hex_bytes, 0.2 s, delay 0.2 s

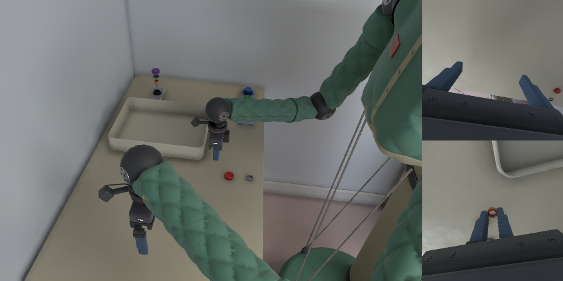R 61 935 998, 3 100 -1, 12 1 99, 18. L -114 728 515, 0 100 0, 12 0 99, 110. Base. Camera 1803, 3 65 76, 100 -4 0

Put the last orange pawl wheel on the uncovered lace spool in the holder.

75CA3C7E77F07BB802F0B8007FB802800800800000800800800
